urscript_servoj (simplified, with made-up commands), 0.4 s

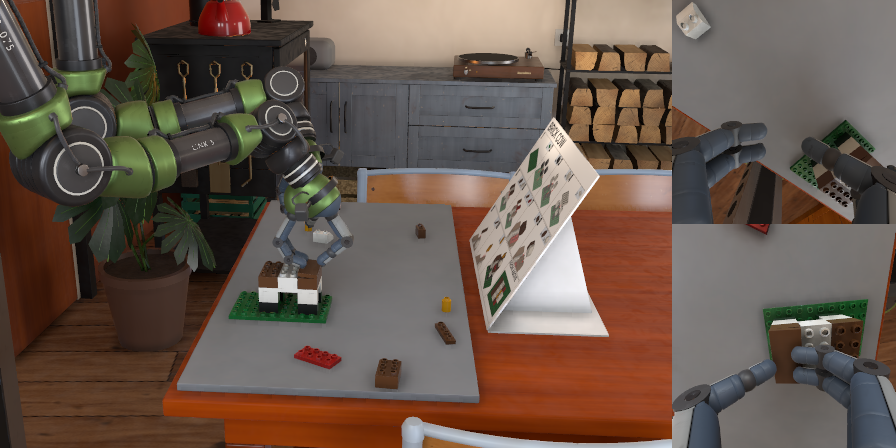R joints -49 14 81 -32 -70 -125, 461 132 93, -1 0 -100, -100 2 1, 15, tips 0 -16 131, 12 16 133, -12 16 133. L joints 21 -8 109 39 -90 108, 428 281 113, 0 0 -100, 57 -82 0, 33, tips 0 26 130, 12 -24 131, -12 -25 131. Torso joints 691. Base. Camera 605 -1157 610, -8 94 -33, 100 8 0
right: servoj([-0.8504, 0.2403, 1.4104, -0.5500, -1.2162, -2.1888])
right: rq_move(225)
right: set_thumb([0.000, -0.016, 0.131])
right: set_index([0.012, 0.016, 0.133])
right: set_middle([-0.012, 0.016, 0.133])
left: servoj([0.3637, -0.1386, 1.9096, 0.6720, -1.5704, 1.8903])
left: rq_move(188)
left: set_thumb([0.000, 0.026, 0.130])
left: set_index([0.012, -0.024, 0.131])
left: set_middle([-0.012, -0.025, 0.131])
set_torso([0.691])
set_base([0.000, 0.000, 0.0000])

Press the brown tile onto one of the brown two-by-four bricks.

right: servoj([-0.8511, 0.2380, 1.4138, -0.5506, -1.2182, -2.1900])
right: rq_move(228)
right: set_thumb([0.000, -0.014, 0.130])
right: set_index([0.012, 0.016, 0.132])
right: set_middle([-0.012, 0.017, 0.132])
left: servoj([0.3635, -0.1383, 1.9080, 0.6718, -1.5692, 1.8897])
left: set_index([0.012, -0.025, 0.131])
set_base([0.000, 0.000, -0.0003])
